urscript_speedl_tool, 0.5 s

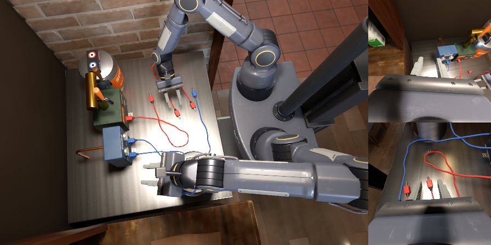R -50 1065 431, 22 67 -71, -95 0 -30, 40. L -111 733 76, -77 64 6, 8 0 100, 34. Base. Camera 1142, -1 95 30, 100 1 0

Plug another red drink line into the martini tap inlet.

speedl(in_tool([-0.019, 0.003, 0.031, 0.00, 0.00, 0.00]), a=5) # right
rq_move(162) # right
speedl(in_tool([0.000, 0.000, -0.001, 0.00, 0.00, 0.00]), a=5) # left
rq_move(177) # left
set_base([0.000, 0.000, 0.000])
